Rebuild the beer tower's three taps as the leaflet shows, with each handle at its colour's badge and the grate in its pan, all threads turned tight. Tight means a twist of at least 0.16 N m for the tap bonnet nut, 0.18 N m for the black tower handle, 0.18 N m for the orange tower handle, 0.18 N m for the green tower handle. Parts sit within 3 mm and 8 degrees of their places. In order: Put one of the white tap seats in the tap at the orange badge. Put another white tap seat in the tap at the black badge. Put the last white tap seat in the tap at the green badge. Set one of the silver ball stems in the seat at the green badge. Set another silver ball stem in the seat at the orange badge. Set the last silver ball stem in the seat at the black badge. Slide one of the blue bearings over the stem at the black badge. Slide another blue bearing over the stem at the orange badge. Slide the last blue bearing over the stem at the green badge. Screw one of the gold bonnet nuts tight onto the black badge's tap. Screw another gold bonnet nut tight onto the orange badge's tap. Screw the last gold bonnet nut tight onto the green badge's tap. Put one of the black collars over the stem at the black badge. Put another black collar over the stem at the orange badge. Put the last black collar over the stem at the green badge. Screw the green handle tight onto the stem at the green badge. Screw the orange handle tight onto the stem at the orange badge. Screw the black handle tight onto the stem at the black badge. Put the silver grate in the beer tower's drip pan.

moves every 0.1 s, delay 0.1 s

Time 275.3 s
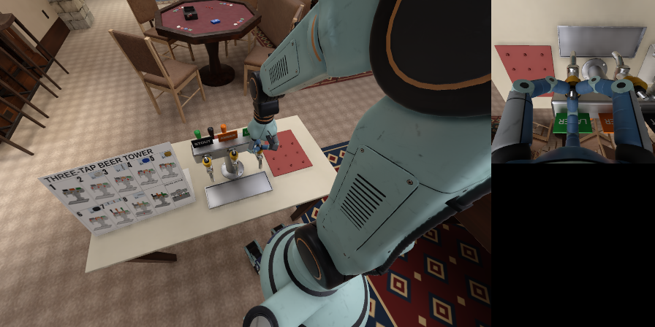C559 R513623340500600500402500521013t500486631i512506631m486507632e535507275

Rt500498500i502501500m498501500
Rt500496499i503502499m496502499
Rt500493500i506503499m495503499
Ri505503500m496502500
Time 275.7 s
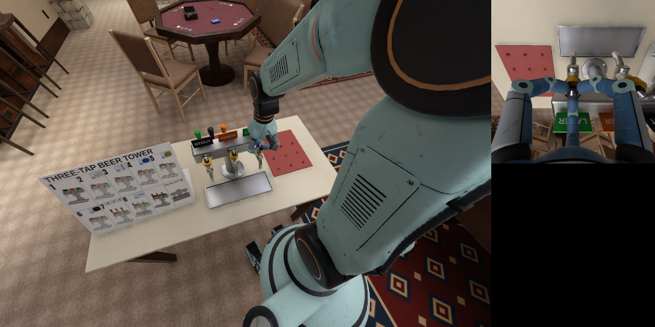C559 R513623340500600500402500521018t500484632i514507631m484509632e535507275

Ri504502501m499501501
R500495500t500499501e500495499
R499485501501500500500i501501501e500485500
R499478502e500476501
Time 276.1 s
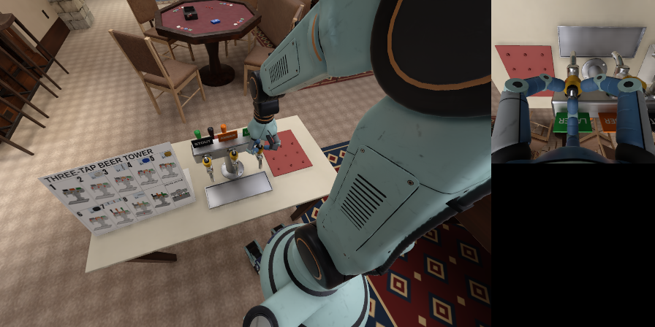C559 R513623340500600500402500521027t500478632i519510632m481510632e535507275

R499478503e499474503
R500482501e499476505
R501490498m500501500e499484504
R501498497
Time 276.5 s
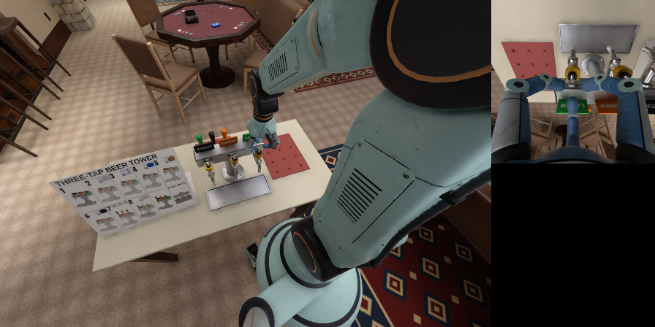C559 R512623341500600501402500521028t500478633i519511632m481510633e535506276

R501503497499500500500
hold
hold
hold
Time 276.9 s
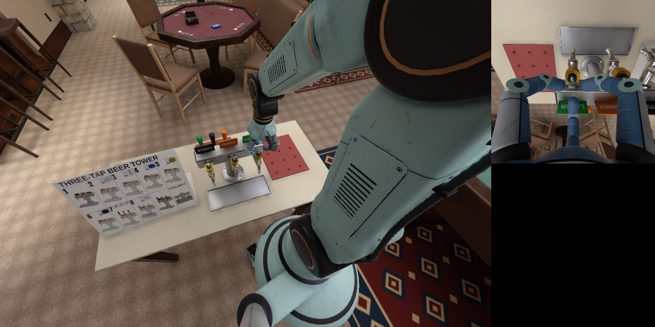C559 R512624340500600500402500521028t500478633i519511632m481511633e535506277

R494493505t500491500i508505500m492504500
R487487509500498500500
R476489517500494500500
R465494525500491500500
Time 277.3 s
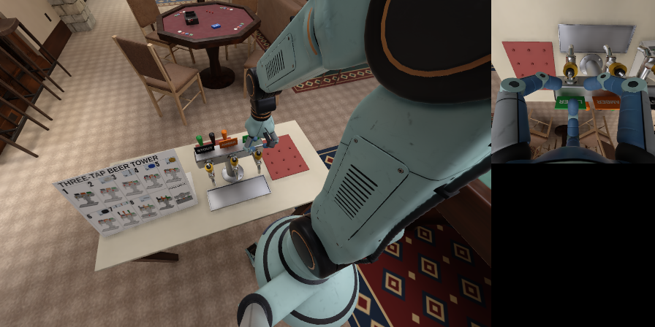C559 R510621342500600500402500520040t500472633i524514632m476514633e534506277

R460500529500489500500
R458504530500488500500
R458507529500487500500
R458510529501486501500
